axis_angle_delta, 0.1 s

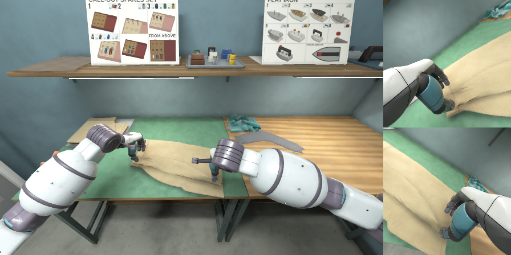R 624 -103 847, -5 0 -100, 99 -13 -5, 45, tips 21 25 153, 30 91 154, 6 91 155. L 736 272 846, 6 -1 -100, -99 13 -6, 45, tips 21 -25 153, 30 -91 154, 6 -91 154. Base. Head 0 37. Camera 225 0 1402, 80 0 -60, 0 -100 0

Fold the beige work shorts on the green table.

right position: 1.7 1.9 0.2; rotation: 0.16 0.94 -0.31 3.2; thumb: 0.0 0.0 0.0; index: 0.0 0.1 0.1; middle: 0.0 0.0 0.0
left position: 0.6 -1.8 0.2; rotation: 0.19 0.94 -0.28 5.3; gripper: 4.5; thumb: 0.0 0.0 0.0; index: 0.0 0.0 0.0; middle: 0.0 -0.1 0.0
base: 0.0 0.0 0.0
